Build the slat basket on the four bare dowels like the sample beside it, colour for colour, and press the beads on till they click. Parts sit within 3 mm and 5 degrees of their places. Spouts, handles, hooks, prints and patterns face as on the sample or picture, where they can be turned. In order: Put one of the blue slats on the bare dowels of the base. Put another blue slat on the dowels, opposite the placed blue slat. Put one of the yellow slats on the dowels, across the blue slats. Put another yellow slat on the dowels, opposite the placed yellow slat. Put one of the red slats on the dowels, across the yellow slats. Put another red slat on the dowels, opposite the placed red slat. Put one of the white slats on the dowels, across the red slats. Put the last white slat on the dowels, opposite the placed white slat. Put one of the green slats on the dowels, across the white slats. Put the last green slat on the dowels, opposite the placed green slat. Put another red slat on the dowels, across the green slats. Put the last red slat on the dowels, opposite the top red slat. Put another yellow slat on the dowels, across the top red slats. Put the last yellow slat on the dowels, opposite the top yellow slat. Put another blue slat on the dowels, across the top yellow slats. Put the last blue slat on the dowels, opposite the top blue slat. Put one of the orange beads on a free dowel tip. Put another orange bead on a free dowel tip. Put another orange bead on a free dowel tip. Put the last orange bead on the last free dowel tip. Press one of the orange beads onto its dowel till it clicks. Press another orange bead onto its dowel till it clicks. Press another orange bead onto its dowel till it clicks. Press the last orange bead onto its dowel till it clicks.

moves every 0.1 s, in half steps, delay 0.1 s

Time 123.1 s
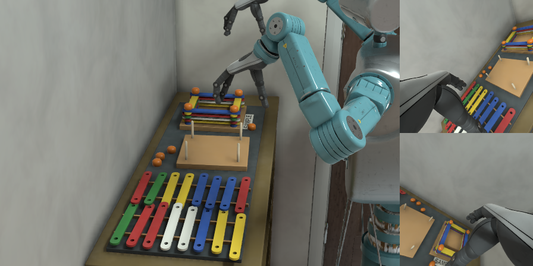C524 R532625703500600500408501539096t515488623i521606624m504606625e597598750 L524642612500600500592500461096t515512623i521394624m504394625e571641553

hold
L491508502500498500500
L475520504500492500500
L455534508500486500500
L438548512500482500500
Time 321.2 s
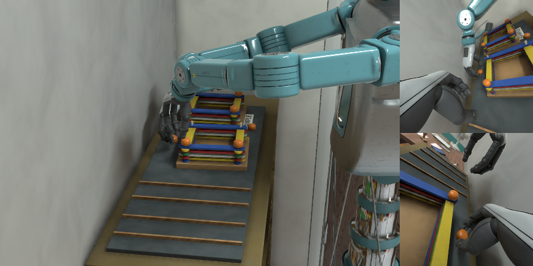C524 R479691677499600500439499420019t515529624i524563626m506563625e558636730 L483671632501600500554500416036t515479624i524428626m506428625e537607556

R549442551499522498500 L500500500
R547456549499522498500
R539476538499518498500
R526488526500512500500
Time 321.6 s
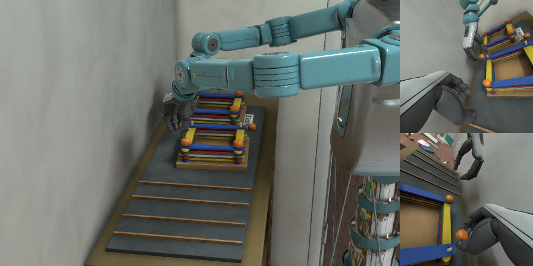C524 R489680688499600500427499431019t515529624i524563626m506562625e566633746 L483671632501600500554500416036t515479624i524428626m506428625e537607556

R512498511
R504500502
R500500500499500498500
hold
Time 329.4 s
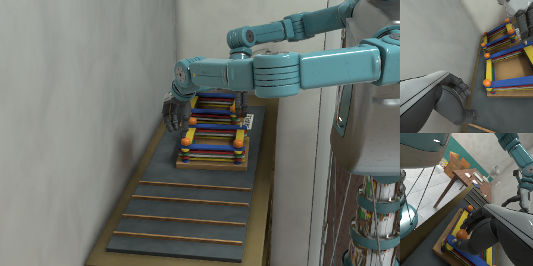C524 R529680685500600500484500401020t515529624i524565625m506564625e581635759 L483671632501600500554500416036t515479624i524428626m506428625e537606556

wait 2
R500514503
R498528504
R498528504
R498520501
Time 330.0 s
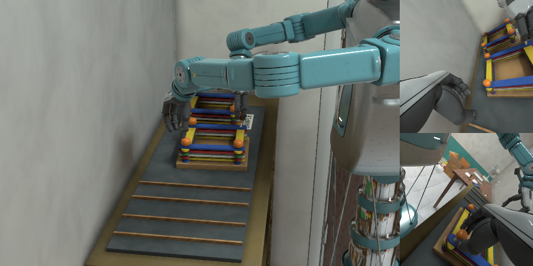C524 R529683686500600500484500401020t515529624i524565625m506564625e581636759 L483671632501600500554500416036t515479624i524428626m507428625e537606556

R500516500
R500514500
R500512500
R500508500
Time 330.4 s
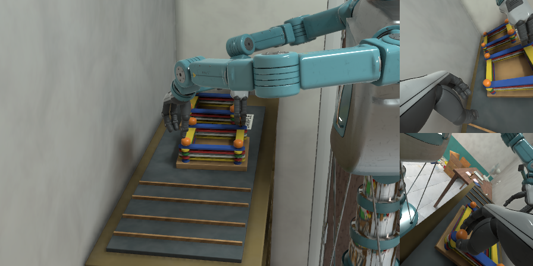C524 R529687686500600500484500401020t515529624i524565625m506564625e582638759 L483671632501600500554500416036t515479624i524428626m506428625e537606556

R500504500
hold
hold
Rt500503499i500498499m500499499
Rt499500500i500501500m500499500
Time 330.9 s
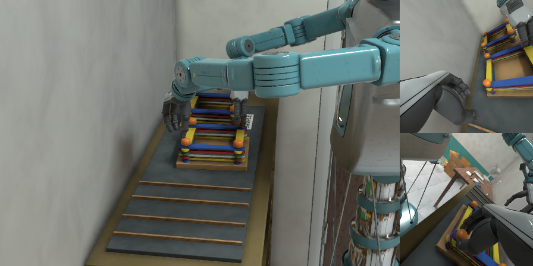C524 R529687686500600500484500401020t515529624i524564625m506564625e582638758 L483671632501600500554500416036t515479624i524428626m506428625e537606556

Rt500499500m500501500
Rt500499500i500502500m500502500
Rt500498500i500502500m500503500
Rt500497500i500503500m500503500
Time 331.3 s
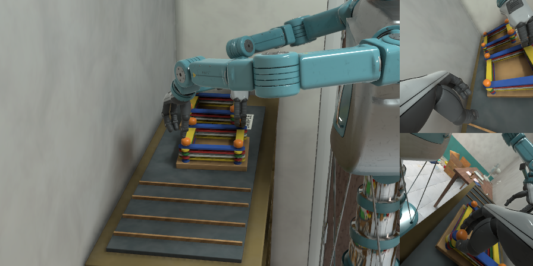C524 R529687686500600500484500401023t515527624i524566625m506566625e582638758 L483671632501600500554500416036t515479624i524428626m507428625e537606556

Rt500494500i500506500m500506500
Ri500505500
hold
hold
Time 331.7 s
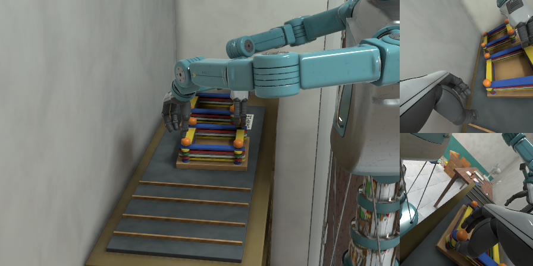C524 R529687686500600500484500401034t515522624i524572625m506571625e582638758 L483671632501600500554500416036t515479624i524428626m506428625e537606556

R500494500 L499492493
R500482500 L499480483
R500474500 L496462470
R502472499 L495446455
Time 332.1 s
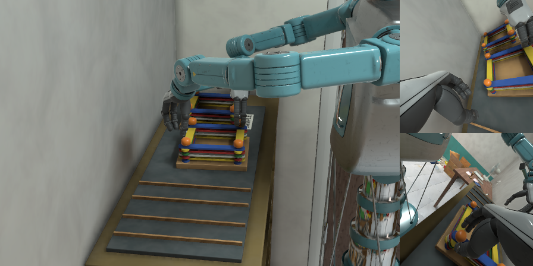C524 R529685686500600500484500401036t515521624i524572625m506572625e582637759 L483668630501600500554500416036t515479624i524428626m506428625e538605553

R500478500 L494442451e516474469
L496450457e517476471
Re497492503 L497466471e512486483
R500500500
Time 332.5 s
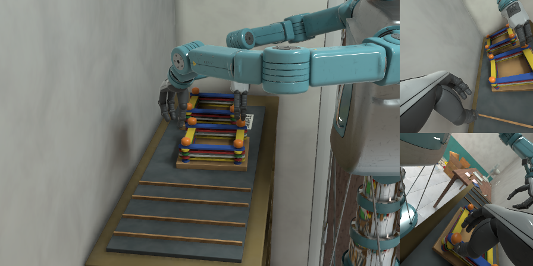C524 R529682686500600500484500401036t515521624i524572625m506572625e581636759 L482657621500600500554500416036t515479624i524428626m506428625e542601547

hold
hold
R500500500
hold
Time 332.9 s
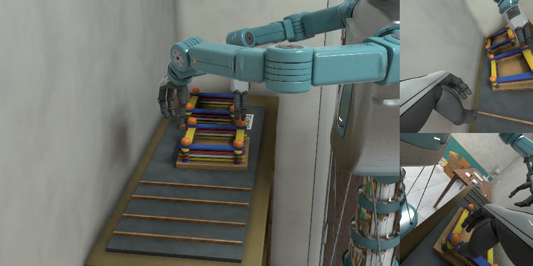C524 R529681686500600500484500401036t515521624i524572625m506572625e581635759 L481656620501600500554500416036t515479624i524428626m506428625e542601547

Rt500504500i500497500m500498500 L500498500
Rt500506500i500495500m500496500
Rm500496500
Rt500505500i500495500m500496500
Rt500504500i500495500m500496500
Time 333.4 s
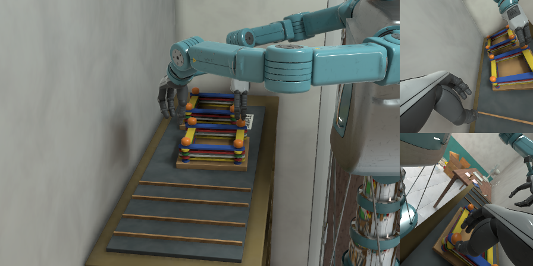C524 R529681686500600500484500401026t515526624i524568625m506568625e581635760 L481656620501600500554500416036t515479624i524428626m507428625e542600547

Rt500504500i500495500m500496500
Rt500504500i500495500m500496500
Rt500504500i500495500m500496500
Rt500504500i500495500m500495500
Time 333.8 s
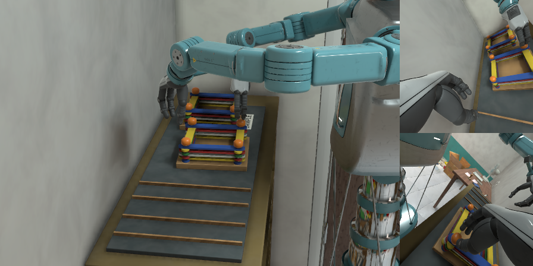C524 R529681686500600500484500401016t515531624i524562625m506563625e581635760 L481656620501600500554500416036t515479624i524428626m507428625e542600547

Rt500504500i500495500m500495500
Rt500504500i500495500m500495500
Rt500504500i500494500m500495500
Rt500505500i500494500m500495500
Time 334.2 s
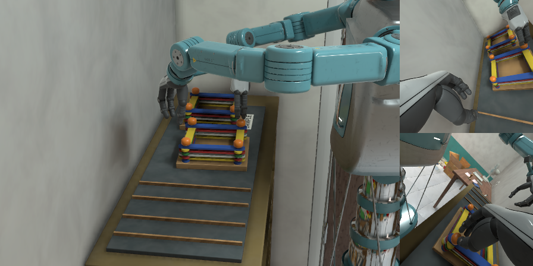C524 R529681686500600500484500401006t515536624i524556626m506558625e581635760 L481656620501600500554500416036t515479624i524428626m506428625e542600547

Rt500505500m500495500
Rt500505500m500495500
R500502500t500502499i499498499m500499499
Rt500506498i499496499m500497499
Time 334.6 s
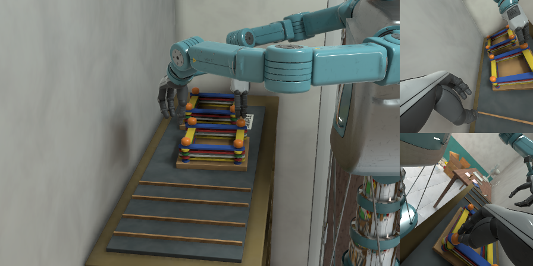C524 R529681686500600500484500401000t515541625i524551626m506552625e581635760 L481656620501600500554500416036t515479624i524428626m506428625e542600547

R500502500t501510497i498495498m500496498
R500502500t501507498i499496499m500497499
Rt500503499i500498499m500499500
R500502500i500498499
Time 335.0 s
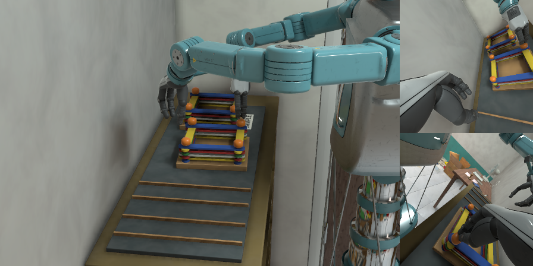C524 R529682686500600500484500401000t515543624i524551626m507551625e581635759 L481656620501600500554500416036t515479624i524428626m506428625e542600547

hold
R500502500
R500508500t501504499
R500514500
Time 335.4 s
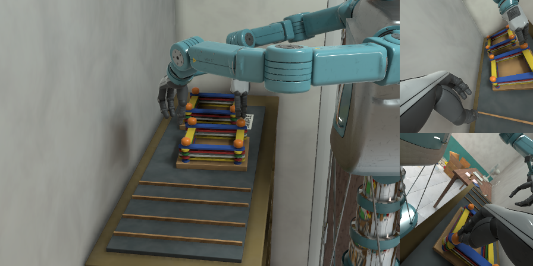C524 R529682686500600500484500401000t514541624i523548625m507551625e581635759 L481656620501600500554500416036t515479624i524428626m506428625e542600547

R501518502i500501500
R501522502t501504499
R501526502t501508498i500500499m500499500
R501530502t502511496i499498499m500498499
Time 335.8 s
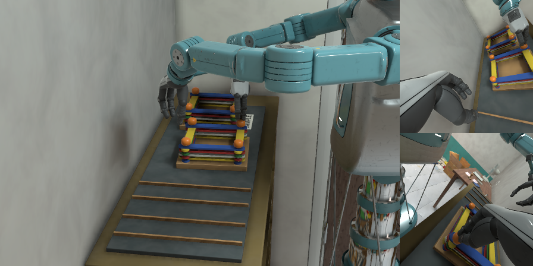C524 R529684686499600499484499401000t514540625i523547625m506550624e581636759 L482655620501600500554500416036t515479624i524428626m507428625e542600547

R501532502t502510497
R501528502i500499499
R501508502t502512496i499498499m499497499
R501488502
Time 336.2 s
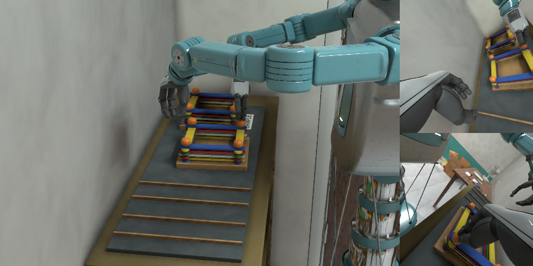C524 R529684686499600500484500401000t514541624i523547625m506549624e581636759 L482656620501600500554500416036t515479624i524428626m506428625e542601547

R501484502t502510497i499499499m500498499
Rt502511497i500498499m500497499
hold
Rt502509497i500499499m500498499
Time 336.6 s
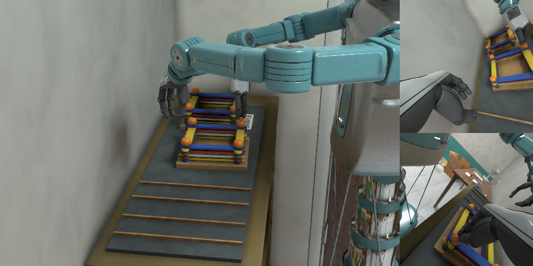C524 R529682686500600500484500401000t514542625i523547624m506550625e581635759 L482656620501600500554500416036t515479624i524428626m506428625e542600547

Rt502506498i500501500m500499499
Rt501505498
Rt502507498m500498499
Rt501504499i500501500m500499500
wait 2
Rt501504499i501502501
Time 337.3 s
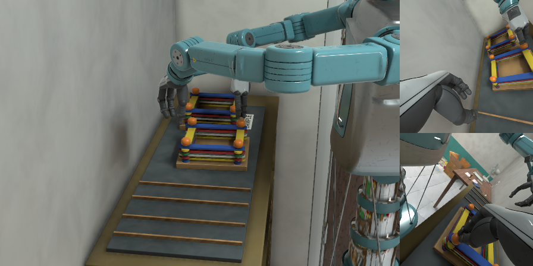C524 R529682686500600500484500401000t514540625i523547625m507550625e581635759 L481656620501600500554500416036t515479624i524428626m506428625e542600547

hold
Ri501502500
hold
Rt500503499
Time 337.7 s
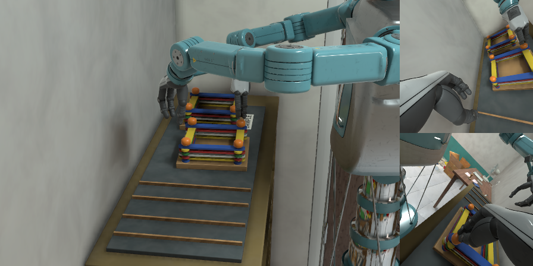C524 R529682686500600500484500401000t515541625i524549625m507550625e581635759 L481656620501600500554500416036t515479624i524428626m506428625e542600547

Rt500503499i500501500
Rt500503499
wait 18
R497500500t500503499
R481500502500506500500
R461500503500512500500
R438500506500516500500
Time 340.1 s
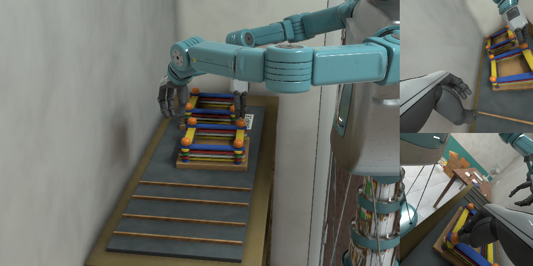C524 R527682686500600500481500402000t514540625i523548625m507550625e580635758 L482656620501600500554500416036t515479624i524428626m506428625e542600547

R419500508500522500500
R409500509500524500500
R409500509501524502500
R412500509501524502500
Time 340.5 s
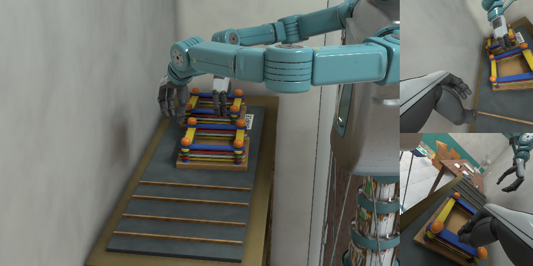C524 R510682688501600500467500406000t514540625i523548625m507550625e572636751 L481656620501600500554500416036t515479624i524428626m506428625e542600547

R417500508501524502500
R435500506501518502500
R455500505501512502500
R477504503e491492492
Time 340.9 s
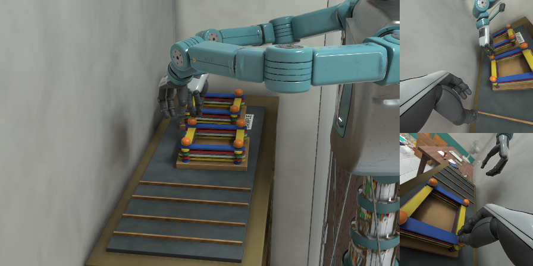C524 R494682690501600500453501412000t514540625i523548625m507550625e566635744 L481656620501600500554500416036t515479624i524428626m506428625e542600547

R493506501
R500508500 L500500500
R501510502
R501516502
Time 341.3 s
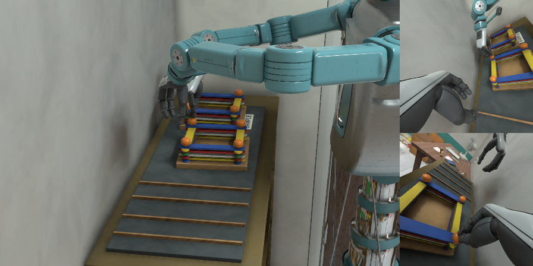C524 R492683690500600500452500412000t514540625i523548625m507550625e565634744 L481656620501600500554500416036t515479624i524428626m507428625e542601547

R501522502i501502500
R503526500t501506498i500501500m500499500
R503530503t501509497i500498499m500499500
R503532503500500497500i500498499
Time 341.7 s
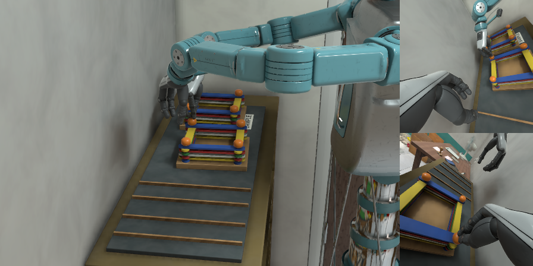C524 R492684690499600500452499412000t514539625i523547624m506549624e565635743 L482656620501600500554500416036t515479624i524428626m506428625e542601547

R503528503
R503508503t502510497i499498499
R503488503
R504484502
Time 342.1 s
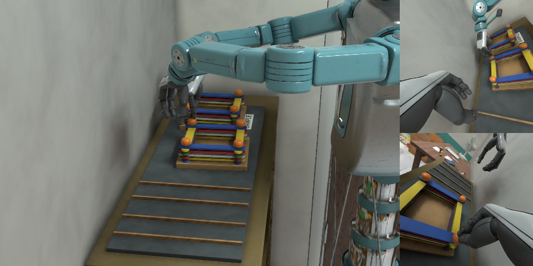C524 R492684690500600500452500412000t514540625i523545624m507549624e565634744 L481656620501600500554500416036t515479624i524428626m506428625e542601547

R503488500t502507499i500503501m500499500
Rt502507498
hold
hold
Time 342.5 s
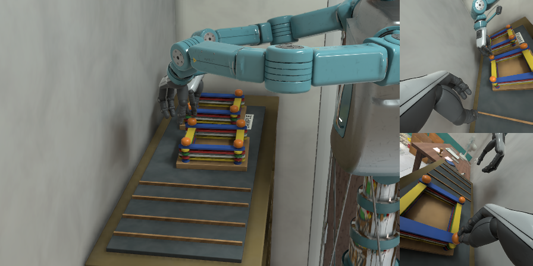C524 R492682690500600500452500412000t514541625i523548625m507550625e565634744 L482656620501600500554500416036t515479624i524428626m506428625e542601547

R498500481500496500500t502507498i500500499m499498499
R496500460500490500500t502508498
R491500435500482500500t501504499i500501500m500499499
R490500418500478500500
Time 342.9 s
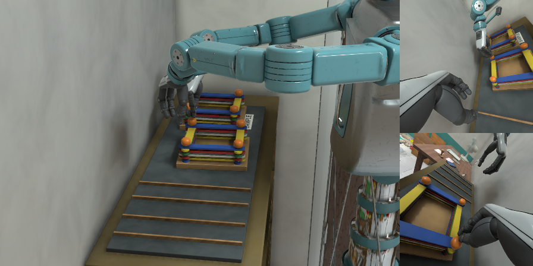C524 R492682685500600500456500410000t514541625i523548625m506550625e562634738 L482656620501600500554500416036t515479624i524428626m506428625e542601547

R491500409500476500500t501503499i501502501
R491500409500476500500
R491500412500476500500i501502500
R490500418500478500500
